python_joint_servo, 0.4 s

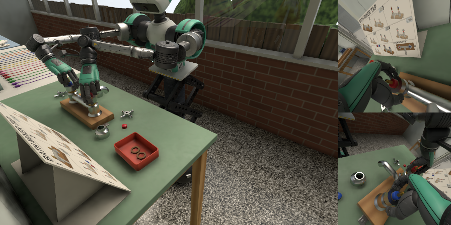R joints 103 18 -78 42 118 -95 -80, 616 -91 964, 0 0 -100, -31 95 0, 49, tips 15 15 124, 24 79 125, 6 79 125, -10 40 66, -21 39 60. L joints 104 20 -83 80 54 -108 101, 617 90 963, 0 0 -100, -66 -75 0, 49, tips 15 -14 124, 24 -78 125, 6 -79 125, -10 -40 66, -21 -39 60. Torso joints 185. Base. Camera 943 839 1380, -61 -56 -56, -66 75 -4
right.servo_j([1.793, 0.320, -1.354, 0.734, 2.062, -1.653, -1.401])
right.gripper.move(0.049)
right.move_thumb(0.015, 0.015, 0.124)
right.move_index(0.024, 0.079, 0.125)
right.move_middle(0.006, 0.079, 0.125)
right.move_ring(-0.010, 0.040, 0.066)
right.move_little(-0.021, 0.039, 0.060)
left.servo_j([1.814, 0.343, -1.451, 1.399, 0.950, -1.881, 1.757])
left.gripper.move(0.049)
left.move_thumb(0.015, -0.014, 0.124)
left.move_index(0.024, -0.078, 0.125)
left.move_middle(0.006, -0.079, 0.125)
left.move_ring(-0.010, -0.040, 0.066)
left.move_little(-0.021, -0.039, 0.060)
torso.move(0.185)
base.move(0.000, 0.000, 0.000)

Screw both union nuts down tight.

right.servo_j([1.795, 0.352, -1.363, 0.790, 2.068, -1.609, -1.335])
right.gripper.move(0.025)
right.move_thumb(0.015, 0.024, 0.124)
right.move_index(0.024, 0.065, 0.125)
right.move_middle(0.006, 0.065, 0.125)
left.servo_j([1.821, 0.366, -1.459, 1.431, 0.951, -1.848, 1.718])
left.gripper.move(0.025)
left.move_thumb(0.015, -0.024, 0.124)
left.move_index(0.024, -0.065, 0.125)
left.move_middle(0.006, -0.066, 0.125)
left.move_ring(-0.010, -0.040, 0.065)
